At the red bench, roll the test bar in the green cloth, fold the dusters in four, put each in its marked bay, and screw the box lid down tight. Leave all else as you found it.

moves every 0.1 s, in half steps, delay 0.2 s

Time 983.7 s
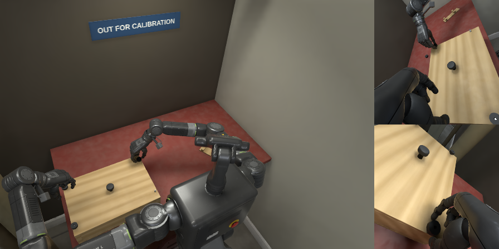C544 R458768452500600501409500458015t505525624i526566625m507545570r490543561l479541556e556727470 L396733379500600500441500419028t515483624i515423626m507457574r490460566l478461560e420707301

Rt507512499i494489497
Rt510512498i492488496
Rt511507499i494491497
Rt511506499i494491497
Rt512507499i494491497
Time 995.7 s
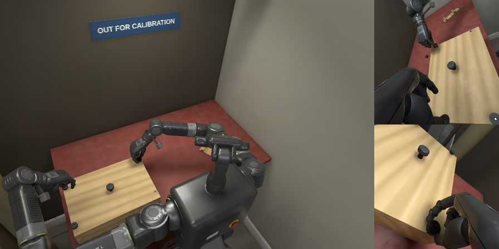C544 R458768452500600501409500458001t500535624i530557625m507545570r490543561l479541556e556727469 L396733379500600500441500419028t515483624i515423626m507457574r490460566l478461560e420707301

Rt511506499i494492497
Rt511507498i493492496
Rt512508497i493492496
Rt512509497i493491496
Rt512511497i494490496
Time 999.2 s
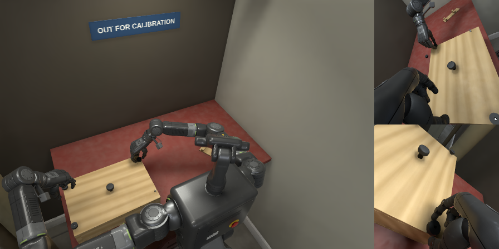C544 R458768452500600501409500458016t507525624i525567625m507545570r490543561l479541556e556727469 L396733379500600500441500419028t515483624i515423626m507457574r490460566l478461560e420707301

Rt506511499i496489497
Rt510512498i493488496
Rt511508499i494490497
Ri494491497
Rt511507499i493491497
Rt512508498i493491496
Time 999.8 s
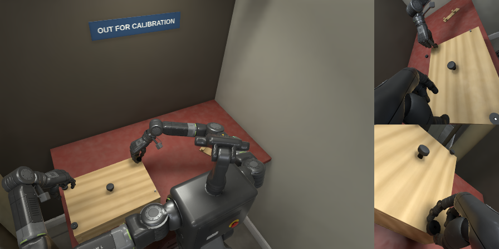C544 R458768452500600501409500458003t502533624i529559625m507545570r490543561l479541556e556727469 L396733379500600499441500419028t515483624i515423626m507457574r490460566l478461560e420707301

Rt513508498i493491496
Rt513510497i493490496
Rt513511497i493489496
Rt512513496
Rt510514496i498487496
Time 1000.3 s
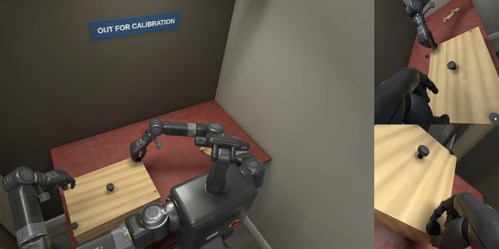C544 R458768452500600500409500458010t508528624i521563626m507545570r490543561l479541556e556727469 L396733379500600499441500419028t515483624i515423626m507457574r490460566l478461560e420707301

Rt503500499i498501499
Rt502496499i499503499
Rt500496499i499504499
Rt496497500i503502500
Rt489500500i510500500
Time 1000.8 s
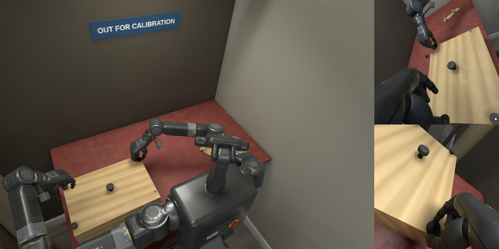C544 R458768452500600500409500458015t516525624i515567625m507545570r490543561l479541556e556727469 L396733379500600499441500419028t515483624i515423626m507457574r490460566l478461560e420707301

Rt484505500i515495500
Rt486508500i514492500
Rt493509500i506491500
Rt503511500i498490499
Rt509513499i493488497
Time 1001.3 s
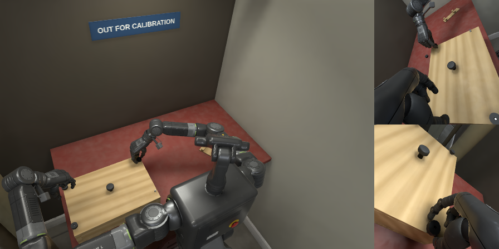C544 R458768452500600501409500458009t499529624i532562625m507545570r490543561l479541556e556727469 L396733379500600500441500419028t515483624i515423626m507457574r490460566l478461560e420707301

Rt511508500i493491497
hold
Rt511506499
Rt511507498i494492496
Rt512508497i493492496
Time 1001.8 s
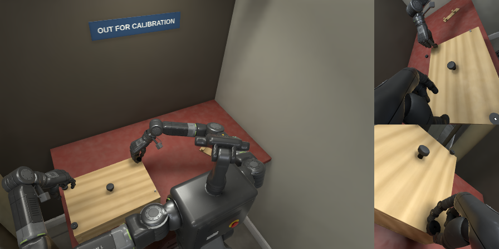C544 R458768452500600501409500458003t502533625i528558625m507545570r490543561l479541556e556727469 L396733379500600500441500419028t515483624i515423626m507457574r490460566l478461560e420707301

Rt512509497i493491496
Rt512510497i494490496
Rt511512496i495489496
Rt510513496
Rt505500500i497501500
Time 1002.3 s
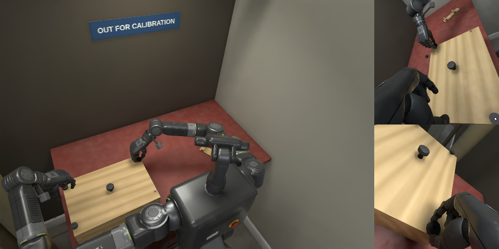C544 R458768452500600501409500458010t510528624i519563625m507545570r490543561l479541556e556727469 L396733379500600499441500419028t515483624i515423626m507457574r490460566l478461560e420707301

Rt503498500i498503500
Rt502495500i499505500
Rt499496499i501503499
Rt492499499i507501499
Rt485504500i513497500
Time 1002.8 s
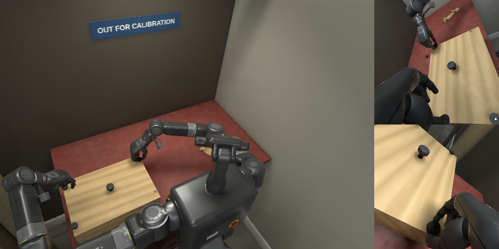C544 R458768452500600501409500458016t516524624i515567625m507545570r490543561l479541556e556727469 L396733379500600500441500419028t515483624i515423626m507457574r490460566l478461560e420707301

Rt484508500i515493500
Rt490509500i510492500
Rt499510500i501490499
Rt507511499i494488497
Rt510512498i492488496
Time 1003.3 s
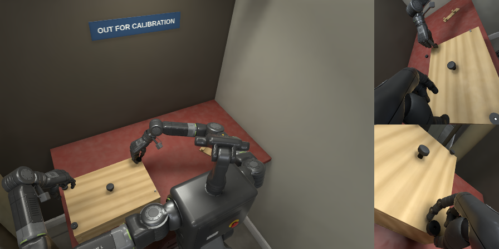C544 R458768452500600501409500458006t498531624i532561625m507545570r490543561l479541556e556727469 L396733379500600500441500419028t515483624i515423626m507457574r490460566l478461560e420707301

Rt511507499i494491497
Rt511506499i494492497
Rt511506499
Rt512507498i494492496
Rt513509498i494491496
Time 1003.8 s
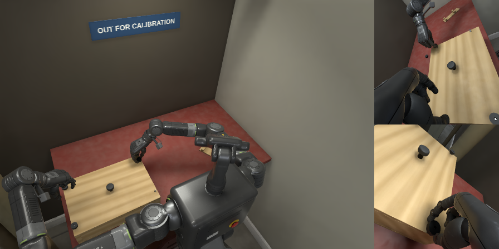C544 R458768452500600501409500458004t502533624i527559625m507545570r490543561l479541556e556727469 L396733379500600500441500419028t515483624i515423626m507457574r490460566l478461560e420707301

Rt513510497i493491496
Rt513511497i493490496
Rt513512496
R503498501500502500500
Rt506499500i498502500
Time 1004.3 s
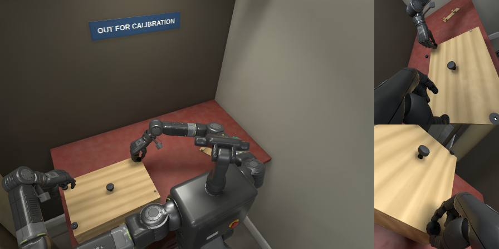C544 R458768452500600500409500458011t510528624i518563625m507545570r490543561l479541556e556727469 L396733379500600500441500419028t515483624i515423626m507457574r490460566l478461560e420707301

Rt505496500i498505500
R504498498500500500500t503496500
Rt495497500i504502500
R502498499t488501500i511498500
Rt484506500i515494500
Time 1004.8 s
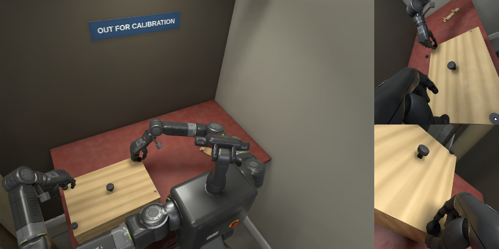C544 R458768452500600500409500459017t516524624i515568625m507545570r490543561l479541556e556727469 L397733379500600500441500419028t515483624i515423626m507457574r490460566l478461560e420707301

Rt487508500i513493500
Rt495510499i505492499
Rt504511499i496489498
Rt509513498i492487496
Rt511507500i494491497
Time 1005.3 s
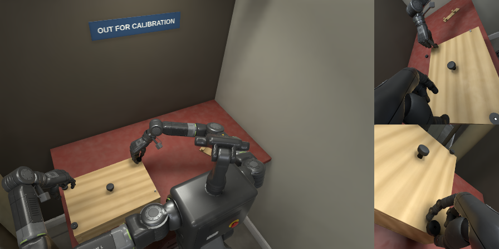C544 R458768452500600500409500459004t499533624i532559625m507545570r490543561l479541556e556727469 L396733379500600500441500419028t515483624i515423626m507457574r490460566l478461560e420707301

Ri495492497
Rt511507499i494492497
Rt512507498i494492496
Rt513507498i493492496
Rt514508497i493492496
Rt515509497i493491496
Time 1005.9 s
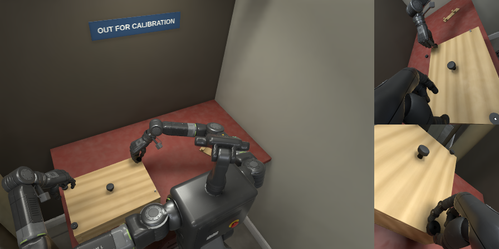C544 R458768452500600500409500459003t502533624i527559625m507545570r490543561l479541556e556727469 L396733379500600500441500419028t515483624i515423626m507457574r490460566l478461560e420707301

Rt515510497i494490496
Rt515511497
Rt511511498i498490497
Rt511505499i499496499
Rt510497500i498504500
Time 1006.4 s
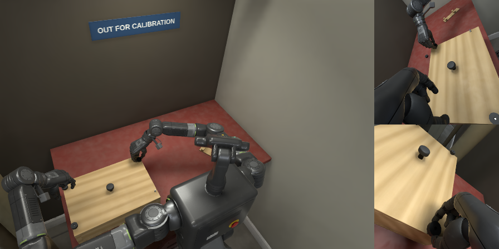C544 R458769452500600500409500458009t506529623i517562625m507545570r490543561l479541556e556727469 L396733379500600500441500419028t515483624i515423626m507457574r490460566l478461560e420707301

Rt510495501i498506500
hold
Rt501498500i500502500
hold
Rt498499500i501500500
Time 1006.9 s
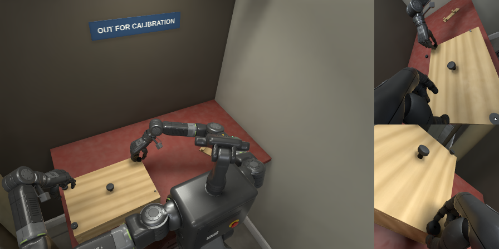C544 R458768452500600500409500459018t516524624i515568625m507545570r490543561l479541556e556727469 L397733379500600500441500419028t515483624i515423626m507457574r490460566l478461560e420707301

Rt500500501i500501500
Rm500499504r500500502l500500502
Rt500501500l500498503
Rt500502500m500499504r500498504l500499504
Rt500506500i500496501
Ri500496500
Rt500502500i500495500
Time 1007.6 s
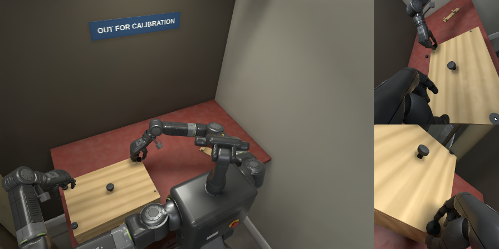C544 R458768452500600500409500459017t515524624i515570625m507543574r490541565l478539559e556727469 L396733379500600499441500419028t515483624i515423626m507457574r490460566l478461560e420707301

Rt500500499i500494500
Rt500513497i501488497m500500499l501500499
Rt502527491i504476491m500500497r500500497l501500497
Rt505539483i507465482
Rm500500497r500500497l501500497
Rt506538483i506466483m500500497r500500497l500500498
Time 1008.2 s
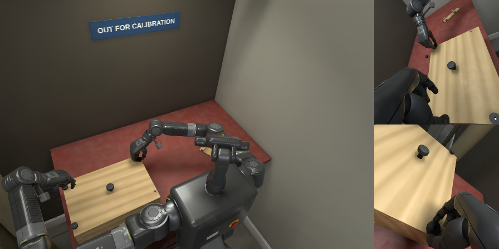C544 R458768452500600500409500459011t514527624i516564625m507543572r490540564l479539558e556727469 L396733379500600500441500419028t515483624i515423626m507457574r490460566l478461560e420707301

Rm500500497l500500498
Rt507538483m500500497r500500497l500500498
hold
Rm500500497r500501497l500501498
R503498501500504500500
R503498501500510500500m500500497r499501498l500501498
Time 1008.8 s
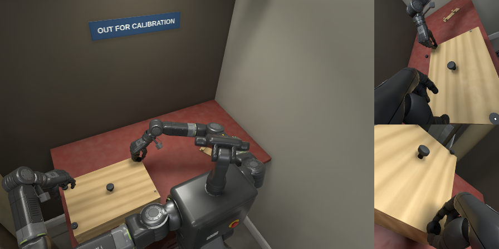C544 R458768452500600500409500459010t513528624i516564625m507543568r491540560l479540554e556727469 L396733379500600500441500419028t515483624i515423626m507457574r490460566l478461560e420707301

R503498501500516500500
R503498501500520500500
R501498502501522502500t509538483m500501499r500501499l500501499
R501498502501522502500
R503498501500520500500
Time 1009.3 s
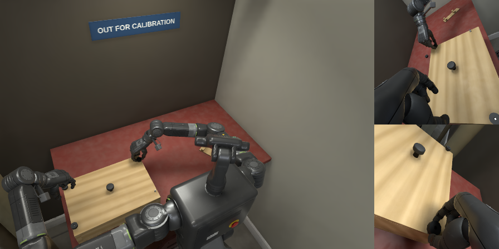C544 R458768452500600500406500467010t511528624i516564625m507543564r490541557l478541552e557727470 L396733379500600500441500419028t515483624i515423626m507457574r490460566l478461560e420707301

R504498498500518500500t511538483m500501499r500501499
R503498497500520500500
R503498497500520500500
R501496497500520500500
R502498499500520500500
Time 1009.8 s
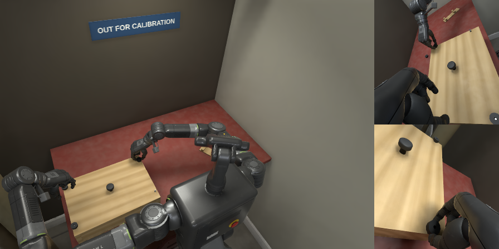C544 R458768452500600500401500485010t511529624i515563625m507545563r490543556l478542551e559727471 L396733379500600499441500419028t515483624i515423626m507457574r490460566l478461560e420707301

R502498499500520500500e498492501
R502498499500520500500
R503496501500520500500t513538483
R503496501500520500500
R503498501500520500500t515538482
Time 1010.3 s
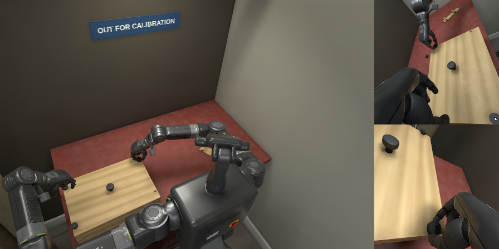C544 R458768452500600500400500502010t510529624i516563625m507545563r490543556l478542551e559726471 L396733379500600500441500419028t515483624i515423626m507457574r490460566l478461560e420706301

R503498501501520502500
R502496499503520501500
R502496499502520499500
R502496499500522500500t517538482i506468484
R502496499500522500500
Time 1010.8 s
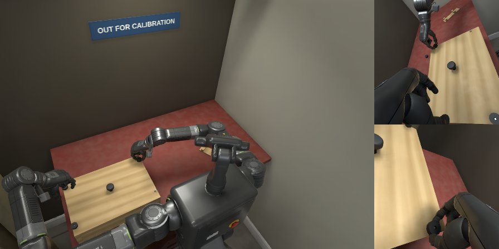C544 R458768452500600500402500519009t510529624i516563625m507545563r490543556l478542551e558726471 L397733379500600499441500419028t515483624i515423626m507457574r490460566l478461560e420706301

R502496499500520500500
R502498499500520500500
R504498500500522500500
R504496498500522500500t518538482i506469485
R502498499500522500500e485492495
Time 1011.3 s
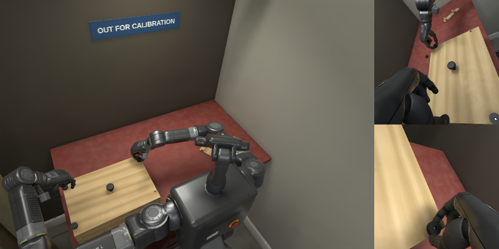C544 R458768452500600500406500535010t510529624i516563625m507545563r490543556l478542551e556726470 L396733379500600499441500419028t515483624i515423626m507457574r490460566l478461560e420706301

R503498501500520500500
R504496500500520500500t519538482
R503498501500522500500
R502498499502520499500t520539481
R504496498502516499500
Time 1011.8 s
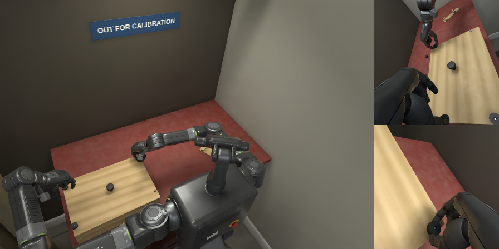C544 R458768452500600500414500551009t510529624i516563625m507545563r490543556l478542551e554726469 L396733379500600499441500419028t515483624i515423626m507457574r490460566l478461560e420707301

R504496498500510500500
R502498499500508500500
R502498499500508500500
R504498498500510500500
R502498499500510500500
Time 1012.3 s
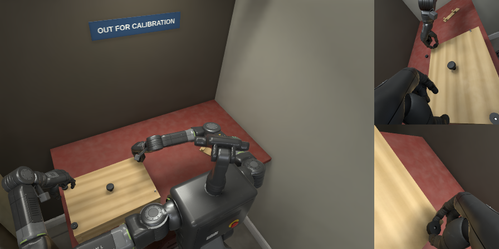C544 R458768452500600500420500560010t510529624i516563625m507545563r490543556l478542551e552726468 L396733379500600499441500419028t515483624i515423626m507457574r490460566l478461560e420707301

R502498499500510500500
R504496500500510500500
R504498500500508500500
R502498499500508500500
R504496498500510500500
